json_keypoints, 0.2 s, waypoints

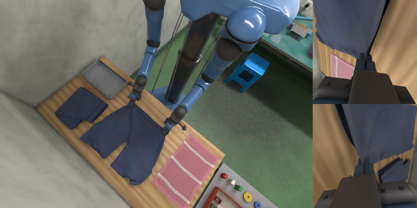R 418 -99 102, 51 1 -86, 86 2 51, 6. L 412 225 102, 51 2 -86, -86 -2 -51, 7. Base. Camera 661 252 1178, -32 -18 -93, -66 75 8
{"right": {"points": [357.1, -100.6, 205.6, 406.5, -99.3, 95.5, 429.0, -98.8, 108.7]}, "left": {"points": [351.3, 223.4, 205.5, 400.5, 225.0, 95.2, 424.1, 225.4, 109.2]}, "base": [0.0, 0.0, 0.000]}

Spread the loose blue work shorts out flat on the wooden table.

{"right": {"points": [332.4, -100.9, 184.8, 381.4, -99.5, 74.8, 399.2, -99.2, 84.6]}, "left": {"points": [326.6, 222.3, 184.6, 373.3, 223.9, 73.2, 396.7, 224.3, 86.3]}, "base": [-0.1, 0.0, 0.000]}
